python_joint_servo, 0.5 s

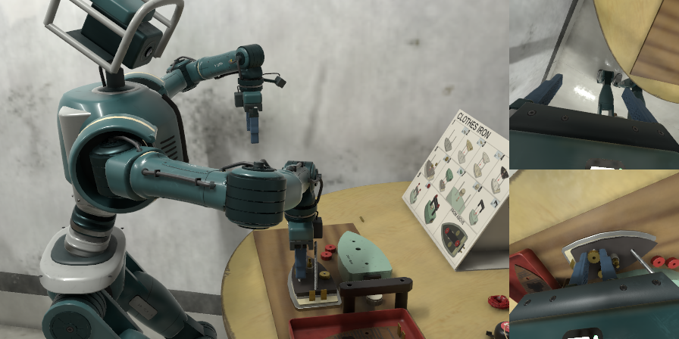R joints 95 47 -109 118 86 -75 -102, 388 -175 844, 0 0 -100, 12 99 0, 21. L joints 97 73 -77 125 -76 105 -125, 341 297 1009, 0 1 -100, 0 -100 -1, 110. Torso joints 341. Base. Camera 203 -1235 1467, 9 93 -35, 99 -10 -4
right.servo_j([1.662, 0.818, -1.895, 2.060, 1.506, -1.314, -1.780])
right.gripper.move(0.021)
left.servo_j([1.695, 1.273, -1.337, 2.189, -1.331, 1.841, -2.190])
left.gripper.move(0.110)
torso.move(0.341)
base.move(0.000, 0.000, 0.000)

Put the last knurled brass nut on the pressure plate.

right.servo_j([1.650, 0.816, -1.901, 2.057, 1.492, -1.304, -1.776])
right.gripper.move(0.000)
